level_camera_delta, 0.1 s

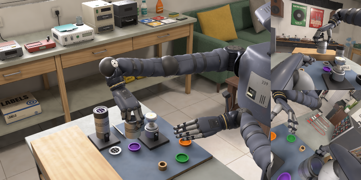R -40 634 947, -1 100 0, 62 0 -78, 53, tips 15 13 124, 24 80 125, 6 81 125, -10 40 60, -21 40 54. L 166 706 993, -72 57 39, 67 41 63, 96, tips 15 12 123, 21 -106 124, 4 -106 125, -13 -107 122, -28 -104 102. Camera 814, -2 47 88, 100 5 0

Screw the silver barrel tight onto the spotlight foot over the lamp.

R527478541501468499486t502527495i498486498m500486497r500501497l500500498 L500500500
